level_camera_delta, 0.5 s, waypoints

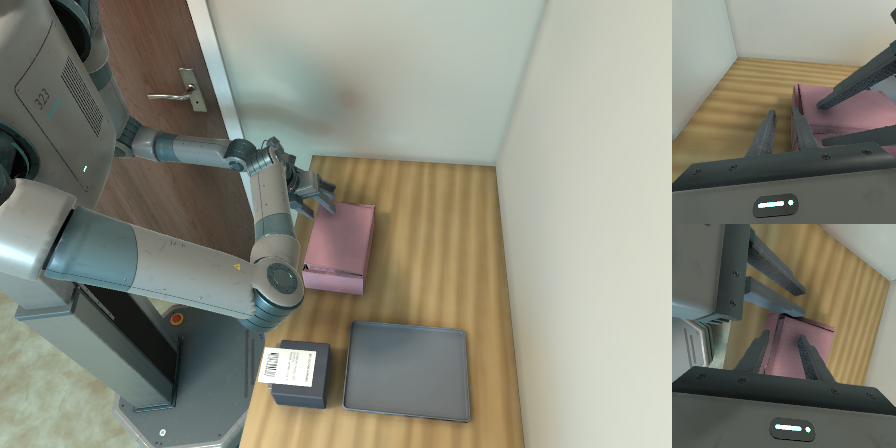R -87 915 768, 39 89 24, 92 -38 -7, 54. L -64 922 840, 89 43 -15, -7 -20 -98, 30. Base. Camera 1794, -4 78 62, 100 5 0

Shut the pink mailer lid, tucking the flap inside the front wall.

R497522499500500504499 L500501500502500501499 B500500500
